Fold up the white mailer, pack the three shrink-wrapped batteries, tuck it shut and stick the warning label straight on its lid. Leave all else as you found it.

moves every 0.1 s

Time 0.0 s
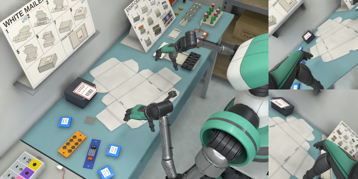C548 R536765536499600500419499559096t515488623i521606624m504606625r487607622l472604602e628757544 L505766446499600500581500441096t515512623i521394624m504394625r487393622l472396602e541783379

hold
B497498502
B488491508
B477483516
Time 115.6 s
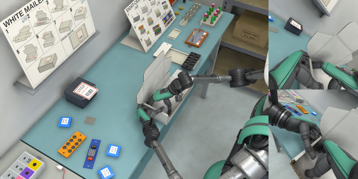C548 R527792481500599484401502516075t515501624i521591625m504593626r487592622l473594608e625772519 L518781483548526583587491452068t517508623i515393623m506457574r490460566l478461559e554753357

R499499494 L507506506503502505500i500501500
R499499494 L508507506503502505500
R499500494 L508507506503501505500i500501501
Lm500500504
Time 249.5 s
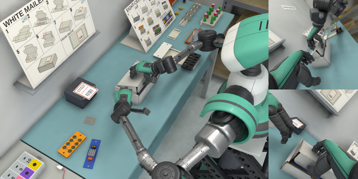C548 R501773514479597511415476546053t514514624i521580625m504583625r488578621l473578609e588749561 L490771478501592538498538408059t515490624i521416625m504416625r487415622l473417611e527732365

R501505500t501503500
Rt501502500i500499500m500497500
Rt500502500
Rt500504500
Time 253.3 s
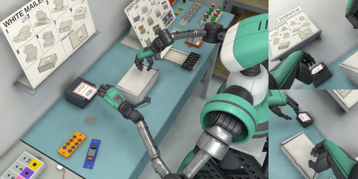C548 R509764528507600500402507519017t515532623i521563624m504564625r488566621l473568609e596742571 L463768488444561556547579461033t515477624i521429626m504429625r487429622l472426609e539768376

R509494547501482501500t500496501i500502501m500501500 L489503508505493505500
R508496548501482502500 L489504507505493505500
R507497547501482502500 L488503507505492506500
R507499543501483501500m500501501 L489503507504493505500
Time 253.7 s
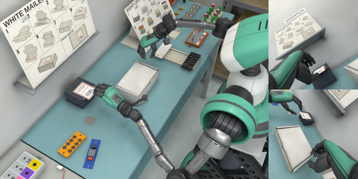C548 R512763546504600503400504496020t515530624i521565625m504565625r488566621l473568609e610741578 L458769491435554554545584470033t515477624i521429626m504429625r487429622l472426609e547780389

R504499527500489501500 L493502505502496503500
R501500510
hold
hold
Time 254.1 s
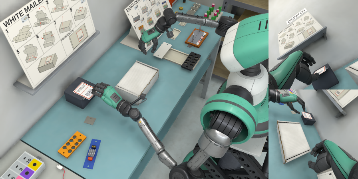C548 R513762555503600503401503483022t515529624i521565625m504566626r488566621l473568609e613740579 L455770492431550552544586475033t515477625i521429626m504429625r487429622l472426609e549784394

hold
hold
L501499501
L501499500
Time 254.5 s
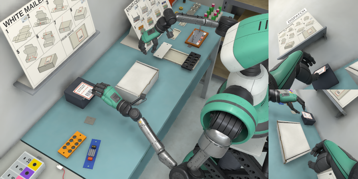C548 R513763555503600504401503483022t515529624i521565625m504566626r488566621l473568609e613741579 L456770492431550552544586475033t515477625i521429626m504429625r487429622l472426609e549784394

hold
hold
hold
L499508500500499500500t500499500i500502500r500501500l500502500
L497515500500498500500m500501500
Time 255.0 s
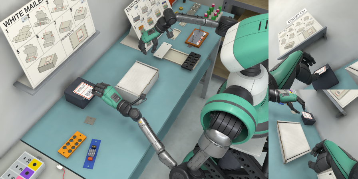C548 R513762555503600504401503483022t515529624i521565625m504566626r488566621l473568609e613740579 L455771492430550551544586475032t515477624i521430626m504429625r487429622l472427609e550784395

L495516501i500501500
L493512502500499500500
L491507505m500501500
L488503507
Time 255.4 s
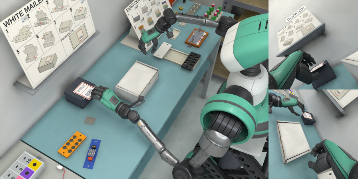C548 R513762555503600504401503483022t515529624i521565625m504566626r488566621l473568609e613741579 L453777493430550550544586476030t515476624i521431626m504430625r487430622l472428609e553787400

L485501508
L484501508
L489500505
hold
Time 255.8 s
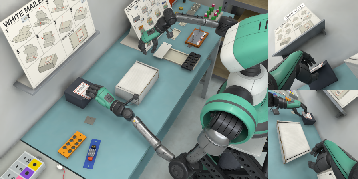C548 R513763555503600504401503483022t515529624i521565625m504566626r488566621l473568609e613740579 L447777496430550550544586476030t515476625i521431626m504431625r487430622l472428609e549786405

hold
hold
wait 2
L500500499
hold
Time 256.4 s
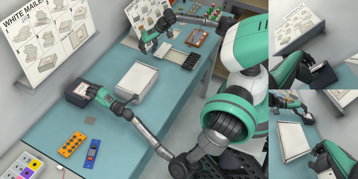C548 R513763555503600504401503483022t515529624i521565625m504566626r488566621l473568609e613741579 L447777496430550550544586476030t515476625i521431626m504431625r487430622l472428609e549786405

hold
hold
L498500501t500495500i500506500m500504500r500506500l500505500
L497500501
L497499501t500495500i500507500m500505500r500506500l500505500
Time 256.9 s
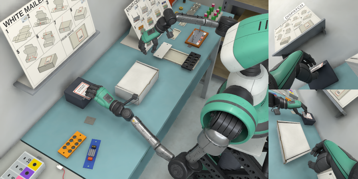C548 R513763555503600504401503483022t515529624i521565625m504566626r488566621l473568609e613741579 L446777496430550550544586476022t515472625i521436626m504434625r487435622l472433609e549786406

Lt500495500i500507500m500505500r500506500l500505500
Lt500496500i500507500m500505500r500506500l500505500
Lt499496500i500507499m500505500r500506500l500505500
L500500500t499495500i500507499m500505500r500506500l500505500
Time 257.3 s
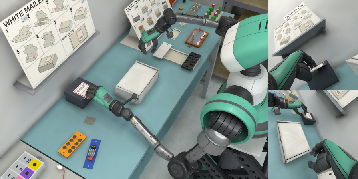C548 R513762555503600504401503483022t515529624i521565625m504566626r488566621l473568609e613741579 L445777496430550550544586476010t515467625i521444625m504440625r487442622l472438609e548786406

Lt500495500i500506500m500505500r500506500l500505500
L500500500t500495500i500505500m500505500r500506499l500505500
Lt500495500m500505500l500505500
Lt500495500m500505500l501505500
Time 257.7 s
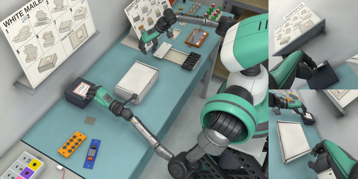C548 R513762555503600504401503483022t515529624i521565625m504566626r488566621l473568609e613741579 L445777496430550550544586476001t515463625i521448626m504446625r487448622l472445609e548786406

Lt500497499i500503499m500500499r500504500l501506500
L501499500t501492497i500506498m500500499r501501500l500505500
L502498499t501487494i499509496m500501498r501503499
L504497498t502485494i499509496m500502499r501504498l500502500
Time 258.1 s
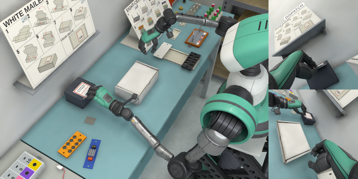C548 R513763555503600504401503483022t515529624i521565625m504566626r488566621l473568609e613741579 L446777496430550550544586476000t515460624i521449626m504447624r487448622l472450609e548786406

L507494496t501487495i499510496m500503499
L512491494
L514489492i499511496e502497483
L513486493t501491497m501504498r500501500l500501500e499495482
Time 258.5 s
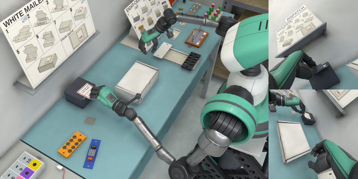C548 R514762555503600504401503483022t515529624i521565625m504566626r488566621l473568609e613740579 L450773494430550550544586476000t515458623i522449626m504446625r488452621l472451609e549785401

L511481494e495492482
R500500500 L510474495e490489482
L509471496e487487483
L505481497e490491489
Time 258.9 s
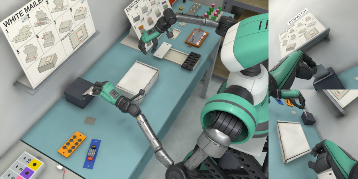C548 R513762555503600504401503483022t515529624i521565625m504566626r488566621l473568609e613740579 L454764492430550550544586476000t515459624i522449626m504447625r487451621l472452609e545781393

Le496497496
hold
hold
L500499500
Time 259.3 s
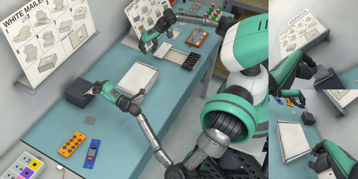C548 R513762555503600504401503483022t515529624i521565625m504566626r488566621l473568609e613740579 L454762492430550550544586476000t515459624i522449626m504447625r487451621l472452609e544780392

hold
L500499500
L500498500
hold
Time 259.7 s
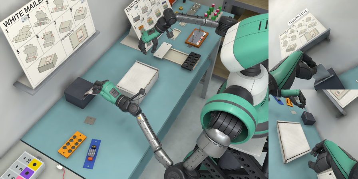C548 R513762555503600504401503483022t515529624i521565625m504566626r488566621l473568609e613740579 L454762492430550550544586476000t515459624i522449626m504447625r487451621l472452609e544780392

hold
hold
R500500501500493500500 L521496502500499500500
R500500502501487501500 L542492505e517507495
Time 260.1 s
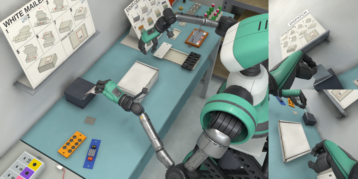C548 R513763556502600504403503477022t515529624i521565625m504566626r488566621l473568609e613740579 L460761492429550550544586476000t515459624i522450626m505447625r487451621l472452609e545781392

R501500502500484501500 L551490509500499501500e520509497
R501499503500484501500 L549491512e518510503
R500500503500484501500 L546494516500499500500e517512510
R499500503500484501500 L542496521e515512516
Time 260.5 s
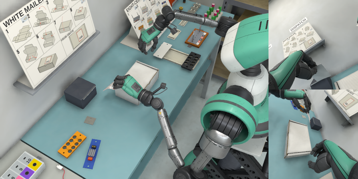C548 R513763557500600505411502455022t515529624i521565625m504566626r488566621l473568609e613741579 L480757497428550549544587477000t515459624i522450626m505447625r487451621l472452609e553785392

R499500502500483501500 L538497526
R500500502500483502500 L536499531
R501500503500484501500 L536500536
R501501503499484501500 L535500539t502490497m500505497r500501500e513508535
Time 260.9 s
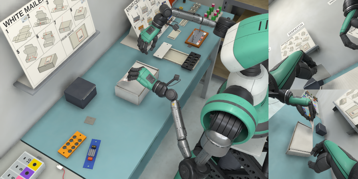C548 R513763558497600505424501435022t515529624i521565625m504566626r488566621l473568609e611741578 L496757511428550549545587477000t515459624i522450626m504447625r487451621l472452609e560790404

R500500503499484501500 L531501538e506504531
R499500502500484501500 L527503533e495500524
R499500502500484501500 L521507526e488497515
R500500502499485501500 L514511519e488496508
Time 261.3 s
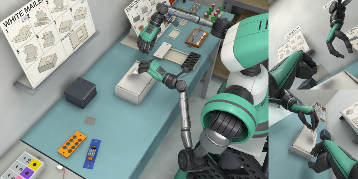C548 R513763559494600503442499419022t515529624i521565625m504566626r488566621l473568609e607741577 L506759524428550549544587477000t515460624i522450626m504447624r487452621l472452609e559791415

R500499502500491501500 L509515512e494498503
L508518506e495499498
R500500499500499500500 L506519502e497500495
L504517500
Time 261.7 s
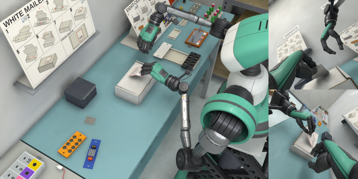C548 R513763559493600502447498415022t515529624i521565625m504566626r488566621l473568609e605741576 L509767526428550549544587477000t515460624i522450626m504447624r487452621l472452609e557790415

L503516498
R501499500 L503513497
L502508498
L500502499
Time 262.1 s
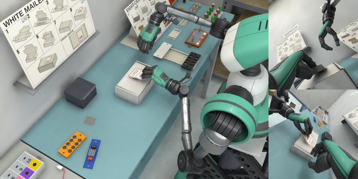C548 R513763559493600502447498415022t515529624i521565625m504566626r488566621l473568609e605741576 L510771526428550549544587477000t515460624i522450626m504447624r487452621l472452609e559791413

R500500500
hold
hold
L501499501500499500500
L502499502500497500500
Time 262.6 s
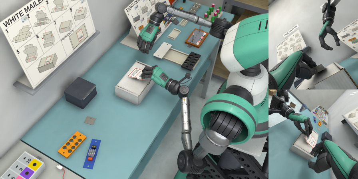C548 R513763559493600502447498416022t515529624i521565625m504566626r488566621l473568609e605741576 L510771526428550549545587477000t515460624i522450626m504447624r487452621l472452609e559791413

L502500503500496500500
L502500503500496500500
hold
L500499500500499500500
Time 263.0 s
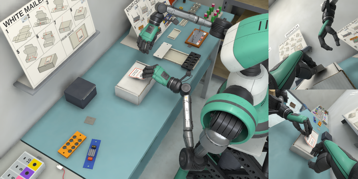C548 R513763559493600502447498416022t515529624i521565625m504566626r488566621l473568609e605741576 L510771527426550545546587480000t515460624i522450626m504447624r487452621l472452609e561791417

hold
hold
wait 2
L501500500
L500501500
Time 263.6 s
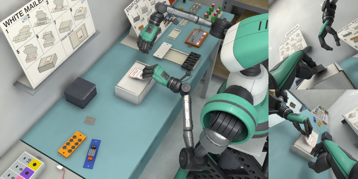C548 R513763559493600502447498416022t515529624i521565625m504566626r488566621l473568609e605741576 L510771527426550545546587480000t515460624i522450626m504447624r487452621l472452609e561791417

hold
L500500500
hold
hold
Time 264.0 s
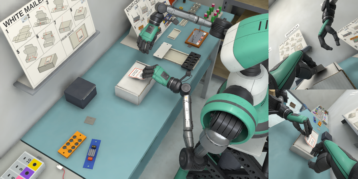C548 R513763559493600502447498416022t515529624i521565625m504566626r488566621l473568609e605741576 L510772527426550545546587480000t515460624i522450626m504447624r487452621l472452609e561791417

R487504484
R474509468 Lt503490497r500501500
R469512461e473501485
R472512463
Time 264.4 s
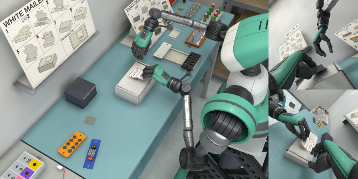C548 R504766549494600502447498415022t515528624i521565625m504566626r488566621l473568609e597742572 L510772527426550545546587480000t516460624i522450626m504447624r487453621l472452609e561791417

R478512467
R483514469 Lr501501499
R487515475
R490515480
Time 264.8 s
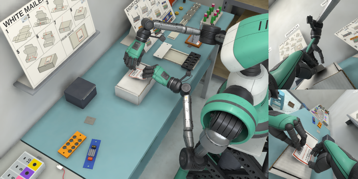C548 R496772536494600502447499415022t515528624i521565625m504566626r488566621l473568609e590744566 L510772527426550545546587480000t516460624i522450626m504447624r488454621l472452609e561791417

R494514489
R498513496
R500510500
R501507500
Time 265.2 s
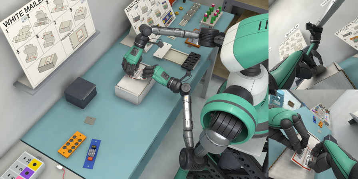C548 R495777533493600502447498416022t515528624i521565625m504566625r488566621l473568609e589746564 L510772527426550545546587480000t516460624i522450626m504448624r488454620l472452609e561791417

R500506500 Lr500499500
hold
Ri500502501
hold
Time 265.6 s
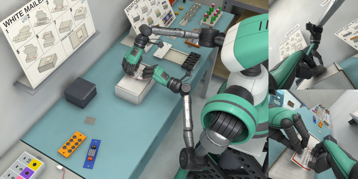C548 R495777533493600502447498416022t515528624i521564625m504566625r488566621l473568609e589746564 L510772526426550545546587480000t516460624i522450626m504448624r488453620l472452609e561791417

hold
Rt500500501i500503501 Lt501495498i499505498m500502499
Lt500499500i500501500m500499500
Lt500501500i500499500r500499500l500499500
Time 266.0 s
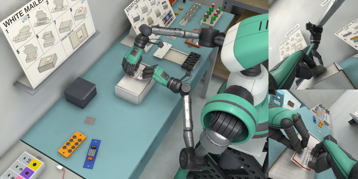C548 R495777533493600502447498416022t515528624i521565625m504566626r488566621l473568609e589746564 L510772526426550545546587480000t515460624i521449626m504448624r488453620l472452609e561791417

Lt500502500i500498500m500498500r500498500l500498500
Ri500503500 Lt501502500i500497500m500497500r500497500l500497500
Lt501502500i500494501m500496500r500496500l500496500
Lt501508500i501485500m500491501r500486501l500487500
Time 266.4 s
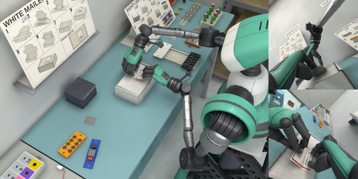C548 R495777533493600503446498416022t515529625i521566625m504566626r488566621l473568609e589746564 L510771526426550545546587480001t515464625i521450626m504445624r488450620l472449609e561791417

Rt500499500 Lt501513499i500483500m500489501r500488500l500485500
Lt501513499i500487500r500491500l500489500
Lt501510499i500494500r499492501l500492500
Rt500499500 Li500498499l500495500
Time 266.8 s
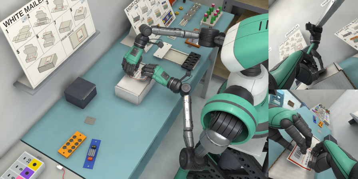C548 R495777533493600503446499416023t515528624i521567625m504566626r488566621l473568609e589746564 L510772527426550545546587480029t515477624i521434626m504434625r488437621l472435609e561791417

Ri500500501 Li500500499
Lt501500500
Rt499499500 Lt500498500
Ri500501500 Lt500497500
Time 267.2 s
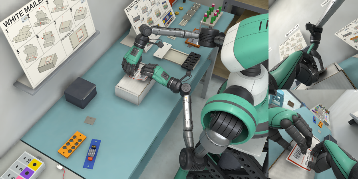C548 R494777533493600502447498416023t515527624i521566626m504566626r488566621l473568609e589746564 L510771527426550545546587480031t515479624i521433625m504434625r487433622l472431609e561791417

Ri500501500 Lt500496500
hold
Lt500497500
L501500500t500497500
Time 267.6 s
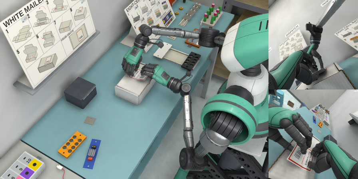C548 R495777533493600502446498416023t515527624i521566626m504566626r488566621l473568609e589746564 L510771526426550545546587480027t515475624i521433625m504434625r487433622l472431609e561791417

L503500499
Rt500500501 L507501497
L512501494t501498500
L515499490t500499500
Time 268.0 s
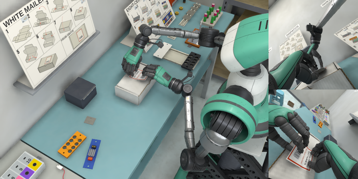C548 R495777533493600502446498416022t516529624i521566626m504566626r488566621l473568609e589746564 L513772525426550545546587480025t515473624i521433625m504434625r487433622l472431609e562792415

L513497486
Rt499499500i500500499 L506495481
L498494475499499499500
Rt499498500 L484493471496499496500e492496476
